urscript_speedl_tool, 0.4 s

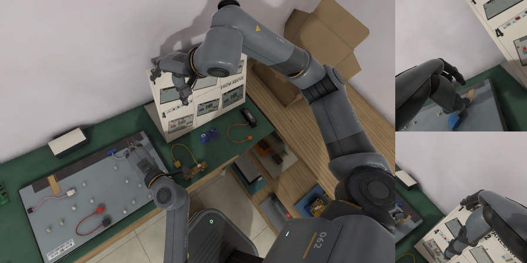R 6 457 352, 0 100 0, -74 0 68, 96, tips 17 -13 122, 29 106 124, 6 107 125, -18 107 121. L -89 685 239, -34 80 49, 61 59 -54, 17, tips 16 -22 123, 25 -68 125, 6 -44 75, -13 -40 67. Base. Camera 733, 16 89 43, 98 -18 0

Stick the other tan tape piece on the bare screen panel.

speedl(in_tool([0.000, 0.000, 0.000, 0.00, 0.00, 0.00]), a=5) # right
rq_move(0) # right
set_thumb([0.000, 0.000, 0.000]) # right
set_index([0.000, 0.000, 0.000]) # right
set_middle([0.000, 0.000, 0.000]) # right
set_ring([0.000, 0.000, 0.000]) # right
speedl(in_tool([0.001, -0.003, -0.005, 0.00, 0.00, 0.00]), a=5) # left
rq_move(253) # left
set_thumb([0.002, -0.003, 0.002]) # left
set_index([0.000, 0.000, 0.000]) # left
set_middle([0.000, 0.000, 0.000]) # left
set_ring([0.000, 0.000, 0.000]) # left
set_base([0.000, 0.000, 0.000])
